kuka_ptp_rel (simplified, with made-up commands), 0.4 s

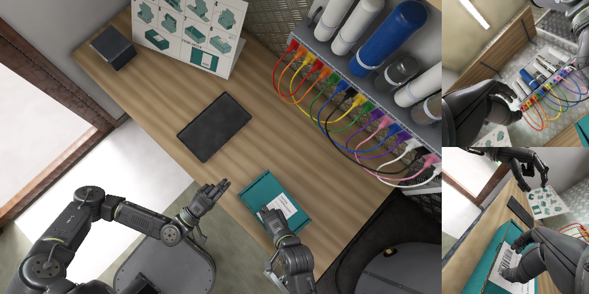R joints 62 51 -71 102 81 -50 -27, 531 -140 92, 16 -1 -99, 35 93 5, 36, tips 13 15 105, 20 64 106, 5 63 105, -8 34 55, -18 33 50. L joints 25 28 -66 118 113 65 -94, 509 34 166, 92 -7 -38, -38 3 -93, 27, tips 11 -36 103, 18 -76 105, 4 -76 105, -9 -36 47, -18 -35 43. Torso joints 708. Base. Camera 449 -6 1059, 17 14 -98, 64 -77 0

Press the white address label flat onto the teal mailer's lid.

R: PTP_REL {A1 -0.54, A2 -0.27, A3 -0.04, A4 -0.67, A5 -0.04, A6 0.40, A7 -0.59}
L: PTP_REL {A1 0.10, A2 -0.07, A3 0.05, A4 -0.23, A5 0.13, A6 -0.11, A7 0.07}
L: GRIP(27.2)
